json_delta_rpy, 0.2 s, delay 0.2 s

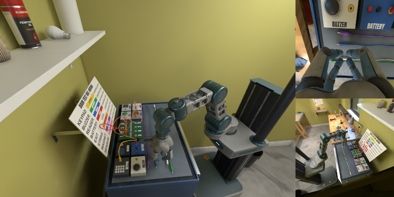R 615 165 1033, 0 0 -100, -78 -62 0, 21, tips 0 -20 158, 20 0 157, 0 20 158, -19 0 157. Base. Camera 771 561 1676, -19 -81 -55, -97 23 -1

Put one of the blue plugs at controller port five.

{"arm": {"position": {"x": 9.4, "y": 0.8, "z": -10.4}, "rotation": {"roll": -0.4, "pitch": 0.3, "yaw": -0.5}, "grip": 0.15, "thumb": {"thumb_x": 0.0, "thumb_y": -2.2, "thumb_z": 0.6}, "index": {"index_x": 2.4, "index_y": 0.0, "index_z": -0.3}, "middle": {"middle_x": 0.0, "middle_y": 2.2, "middle_z": 0.3}, "ring": {"ring_x": -2.9, "ring_y": 0.0, "ring_z": 0.0}}}
